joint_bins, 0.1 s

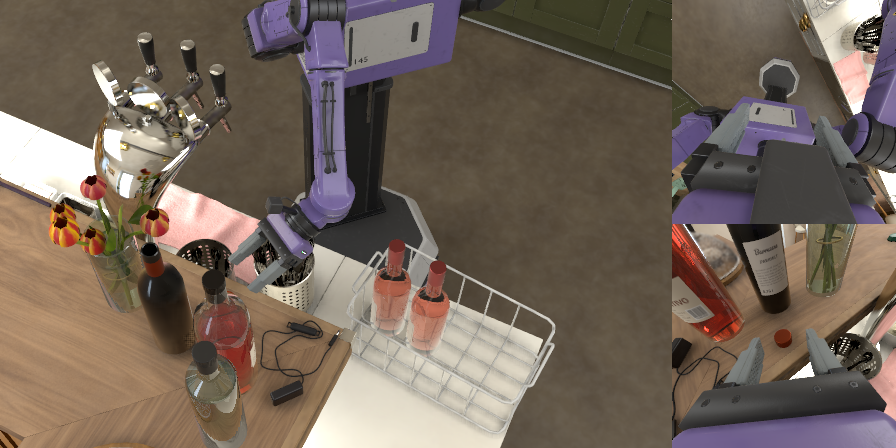R joints 145 -11 -11 98 100 59 104, 570 -442 62, 21 -86 -47, -97 -24 0, 60. L joints 170 -1 62 56 62 -161 129, 293 -21 390, 0 0 -100, 0 -100 0, 94. Torso joints 831. Camera 1415 -576 1486, -52 19 -83, 32 95 1

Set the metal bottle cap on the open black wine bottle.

128 128 128 128 128 128 128 163 128 128 128 128 128 128 128 255 128
